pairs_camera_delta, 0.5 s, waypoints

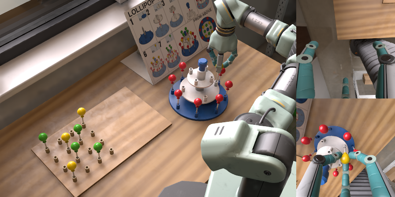R 249 -116 1410, 2 67 74, 70 52 -49, 20, tips 0 -18 146, 15 8 146, -16 10 146. L -256 332 758, 1 67 74, 31 -71 64, 142, tips 0 82 147, 71 -41 147, -71 -41 147. Base. Camera 1887, 0 -67 -74

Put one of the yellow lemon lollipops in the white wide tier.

R: position x=+1 y=+10 z=+11 grip=+5 thumb thumb_x=+0 thumb_y=-3 thumb_z=+0 index index_x=+3 index_y=+2 index_z=+0 middle middle_x=-3 middle_y=+2 middle_z=+0 | L: position x=+0 y=+0 z=+0 rotation rx=+0.1 ry=+0.0 rz=+0.0 | base forward=+0 left=+0 turn_left=+0.0
